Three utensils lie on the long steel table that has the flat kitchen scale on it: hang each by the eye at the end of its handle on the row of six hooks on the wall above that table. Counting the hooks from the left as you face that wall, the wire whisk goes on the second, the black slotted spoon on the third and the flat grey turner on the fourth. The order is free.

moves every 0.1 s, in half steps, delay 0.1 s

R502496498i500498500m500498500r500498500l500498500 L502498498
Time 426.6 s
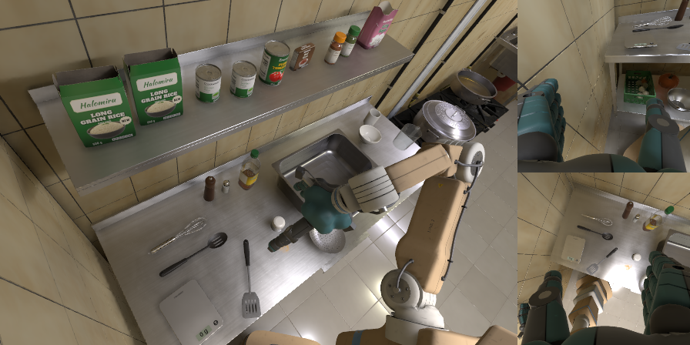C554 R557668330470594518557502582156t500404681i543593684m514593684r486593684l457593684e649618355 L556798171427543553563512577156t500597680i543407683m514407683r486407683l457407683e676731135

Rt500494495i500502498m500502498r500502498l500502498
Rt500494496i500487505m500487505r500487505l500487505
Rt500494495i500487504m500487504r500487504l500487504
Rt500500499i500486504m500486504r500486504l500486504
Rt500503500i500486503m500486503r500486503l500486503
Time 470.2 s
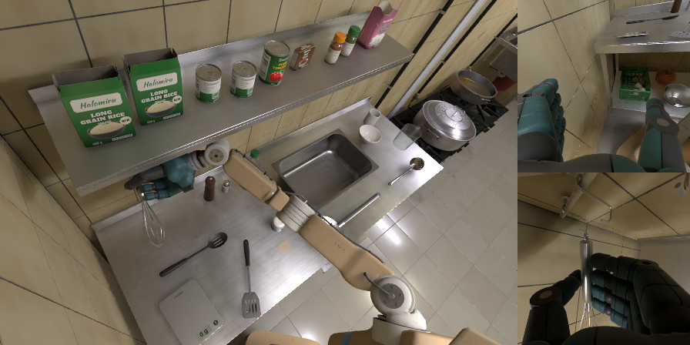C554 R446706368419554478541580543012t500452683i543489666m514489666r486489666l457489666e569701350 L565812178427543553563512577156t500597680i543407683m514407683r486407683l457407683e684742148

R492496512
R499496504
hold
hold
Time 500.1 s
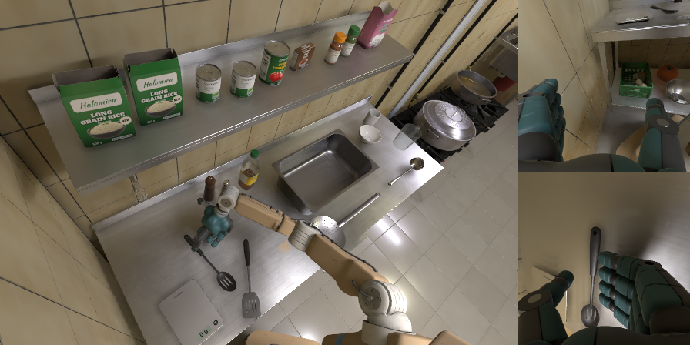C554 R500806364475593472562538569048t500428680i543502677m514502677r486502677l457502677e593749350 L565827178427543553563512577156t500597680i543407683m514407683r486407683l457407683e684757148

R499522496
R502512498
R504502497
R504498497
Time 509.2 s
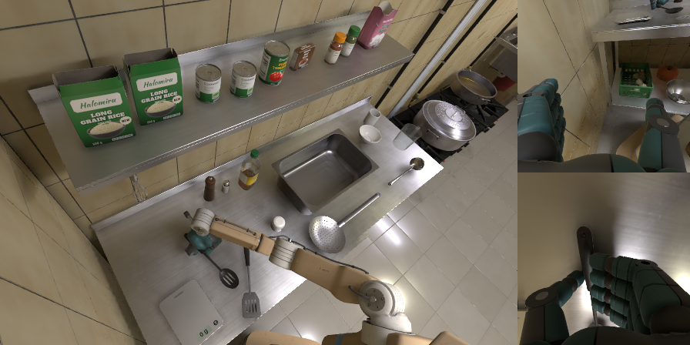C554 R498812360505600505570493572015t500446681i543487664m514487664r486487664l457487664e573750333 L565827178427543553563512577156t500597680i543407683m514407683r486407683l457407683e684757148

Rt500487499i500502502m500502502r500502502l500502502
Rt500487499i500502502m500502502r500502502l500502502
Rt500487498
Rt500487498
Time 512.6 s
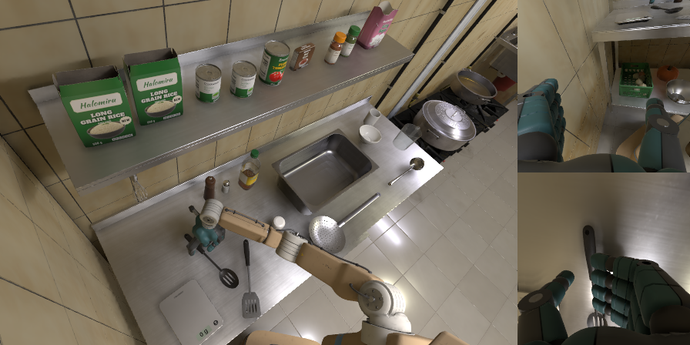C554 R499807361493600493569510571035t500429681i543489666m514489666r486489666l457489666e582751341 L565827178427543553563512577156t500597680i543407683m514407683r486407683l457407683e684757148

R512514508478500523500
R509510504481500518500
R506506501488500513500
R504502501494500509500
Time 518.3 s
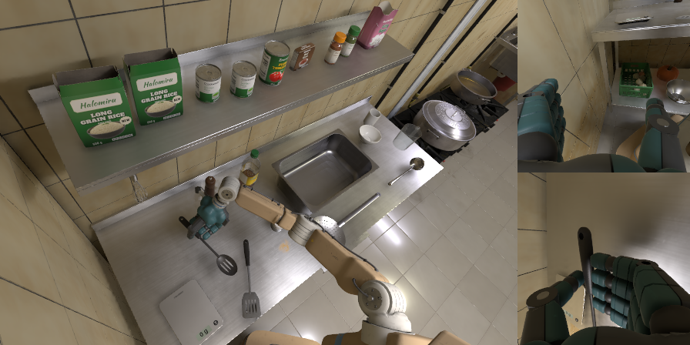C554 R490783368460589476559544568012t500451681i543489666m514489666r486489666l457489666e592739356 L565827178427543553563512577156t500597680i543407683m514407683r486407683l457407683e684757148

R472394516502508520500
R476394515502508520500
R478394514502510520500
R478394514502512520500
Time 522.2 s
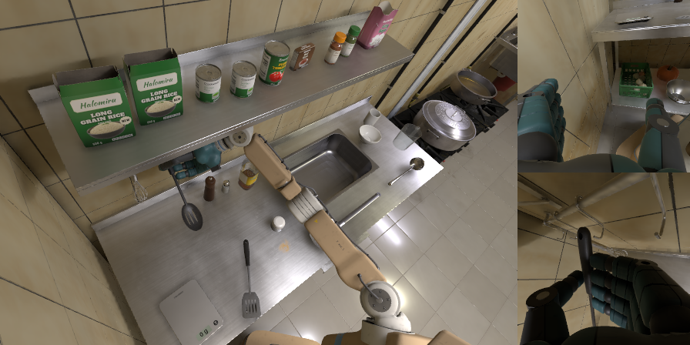C554 R467709390424563486545567559012t500451681i543489666m514489666r486489666l457489666e579704360 L565827178427543553563512577156t500597680i543407683m514407683r486407683l457407683e684757148

R511494504498496492500
R511494504496496493500
R509496504497494494500
R506498501499496496500
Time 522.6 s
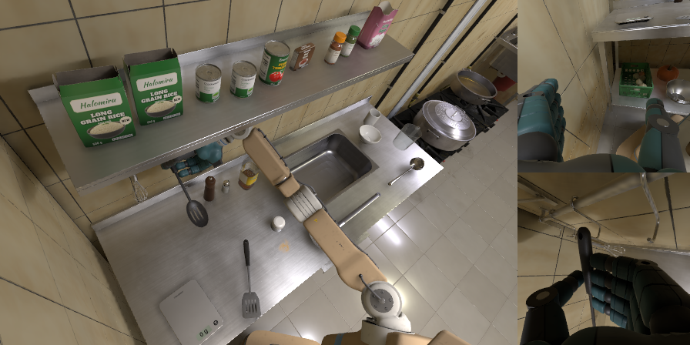C554 R469708392427566482545566560012t500451681i543489666m514489666r486489666l457489666e577700358 L565827178427543553563512577156t500597680i543407683m514407683r486407683l457407683e684757148

R503500495
R500502492
R498502492
R498502492
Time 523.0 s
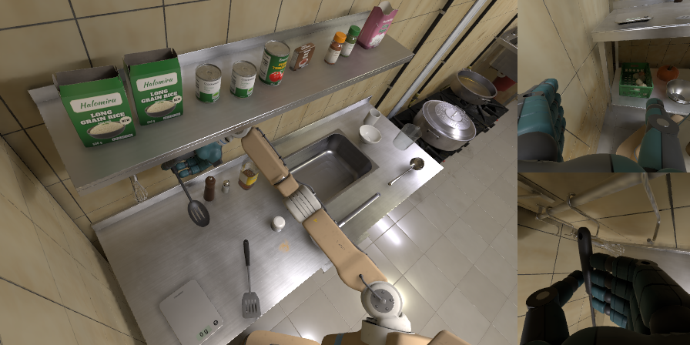C554 R468710392429567481546565560012t500451681i543489666m514489666r486489666l457489666e575699357 L565827178427543553563512577156t500597680i543407683m514407683r486407683l457407683e684757148

R498502492
R499502494
R501500496
R504500497
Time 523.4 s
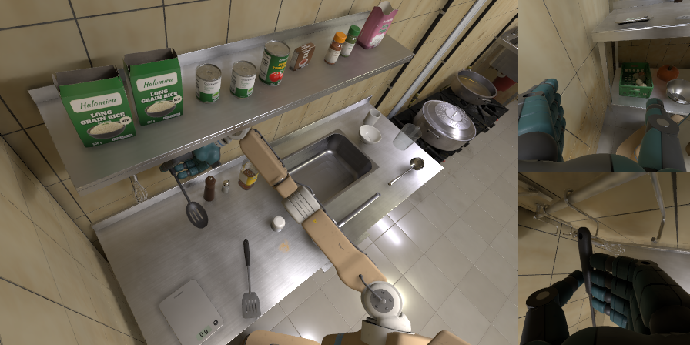C554 R467711391429567481546565560012t500451681i543489666m514489666r486489666l457489666e575699357 L565827178427543553563512577156t500597680i543407683m514407683r486407683l457407683e684757148

R506500497
R506500497
R504500497504502497500
R504500497506502497500
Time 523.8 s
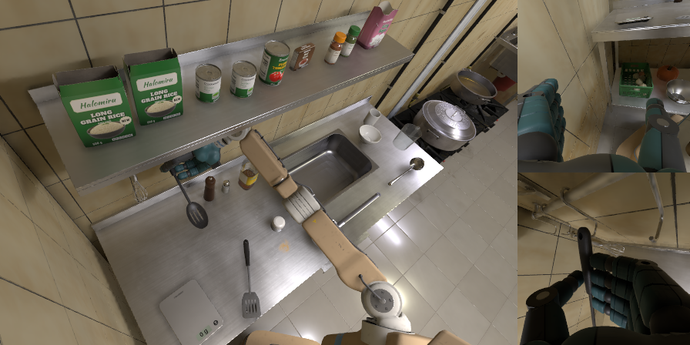C554 R468712391429568482547564561012t500451681i543489666m514489666r486489666l457489666e575700357 L565827178427543553563512577156t500597680i543407683m514407683r486407683l457407683e684757148

R502500498506502497500
R502504500506502497500
R502502500506504499500
R504502497508504498500
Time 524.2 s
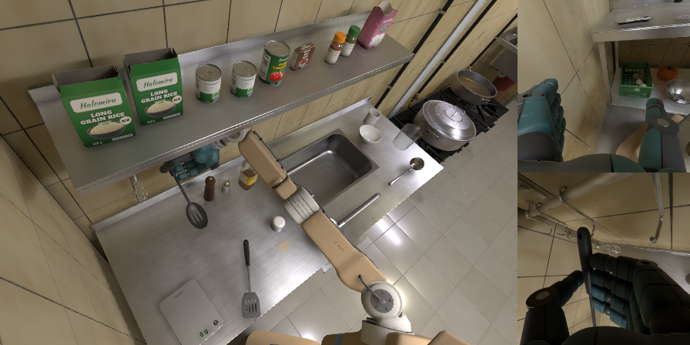C554 R467713392430570486548561563012t500450681i543489666m514489666r486489666l457489666e574701357 L565827178427543553563512577156t500597680i543407683m514407683r486407683l457407683e684757148

R504502499507504496500i500501500m500501500r500501500l500501500
R504504497506502497500i500502500m500502500r500502500l500502500
R504502497506502497500t500511499i500503500m500503500r500503500l500503500
R504502499504502497500
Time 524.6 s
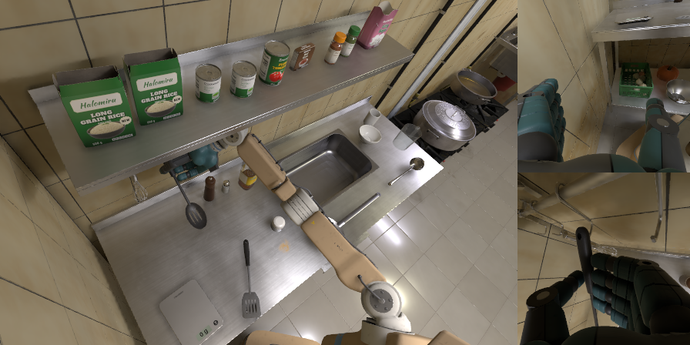C554 R467715392431572492551556565014t500452681i543492667m514491667r486492667l457491667e575703357 L565827178427543553563512577156t500597680i543407683m514407683r486407683l457407683e684757148

R503492495498500502500i500499499m500499499r500499499l500499499
R505490493496498503500i500496498m500496498r500496498l500496498
hold
hold
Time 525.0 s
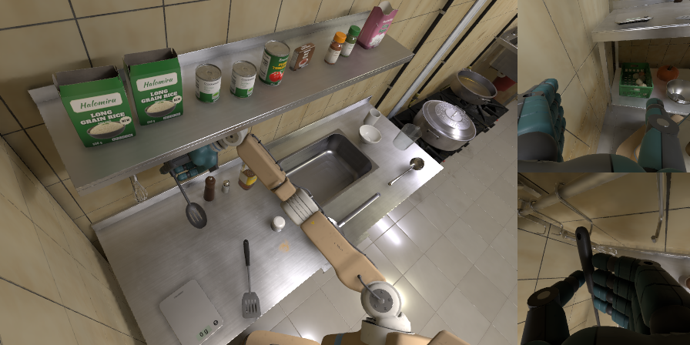C554 R467714392431572491550557565013t500453681i543492666m514492666r486492666l457492666e575703357 L565827178427543553563512577156t500597680i543407683m514407683r486407683l457407683e684757148

hold
hold
R502502500507502505500i500498500m500498500r500498500l500498500
R500508500514504507500t500510499i500497500m500497500r500497500l500497500
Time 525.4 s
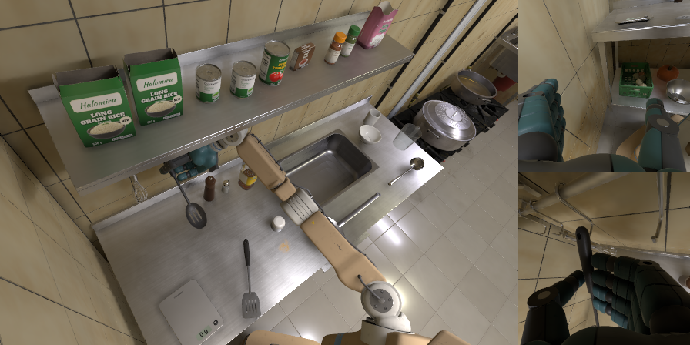C554 R467715392430571492550556566013t500452681i543491666m514491666r486491667l457491666e575704357 L565827178427543553563512577156t500597680i543407683m514407683r486407683l457407683e684757148

R498514502519504513500
R495516505523502516500i500496499m500496499r500496499l500496499
R495518507526502517500i500496498m500496498r500496498l500496498
R495516507524502518500i500496496m500496496r500496496l500496496
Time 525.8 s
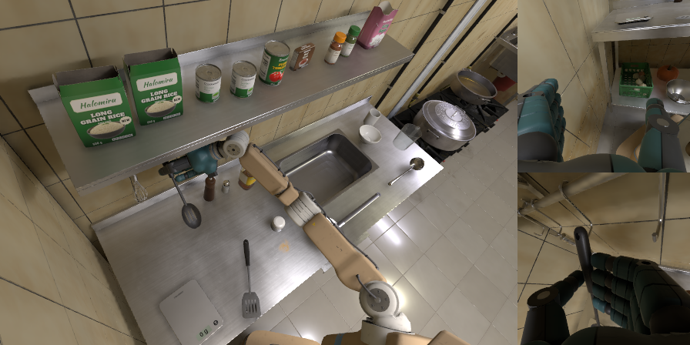C554 R465718394423564506546549574013t500451681i543490667m514490667r486490667l457490667e582714360 L565827178427543553563512577156t500597680i543407683m514407683r486407683l457407683e684757148

R495514507522500516500
R495512507519500515500
R497512507516500511500
R497510505512500508500
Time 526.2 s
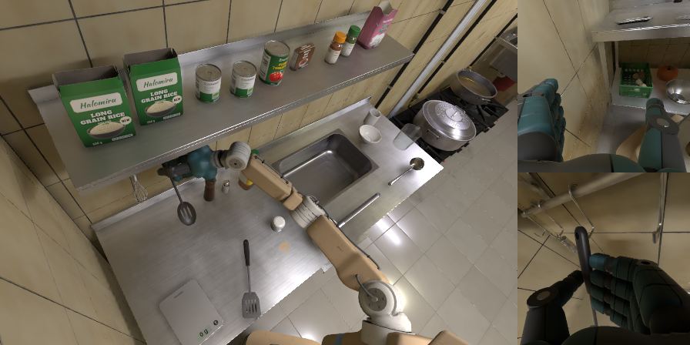C554 R463720397417554515542543580012t500450681i543488665m514488665r486488665l457488665e588721362 L565827178427543553563512577156t500597680i543407683m514407683r486407683l457407683e684757148

hold
R502506500
R502506500502500500500
hold
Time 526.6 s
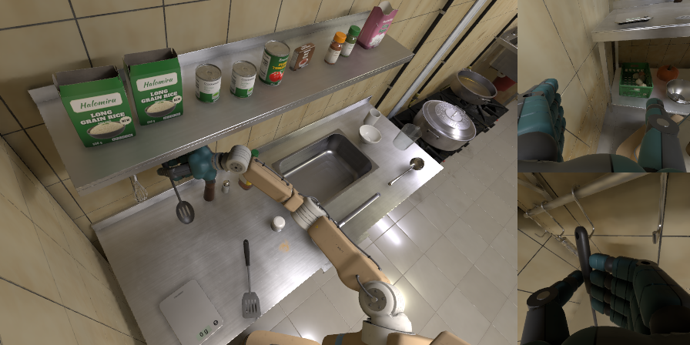C554 R463721397416551515540542581012t500450681i543488665m514488665r486488665l457488665e589722362 L565827178427543553563512577156t500597680i543407683m514407683r486407683l457407683e684757148

hold
R505500493493500495500
R508492488484498493500
R509486484478498490500
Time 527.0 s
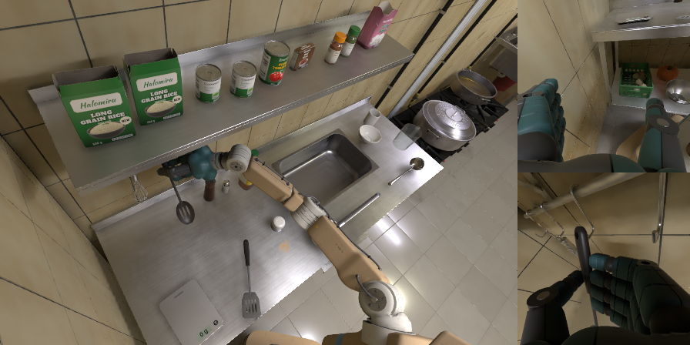C554 R463720396417554512541546579012t500450681i543488665m514488665r486488665l457488665e588720362 L565827178427543553563512577156t500597680i543407683m514407683r486407683l457407683e684757148

R513480481475496487500
R513478481475496487500
R511478482475496487500
R509478484473496487500
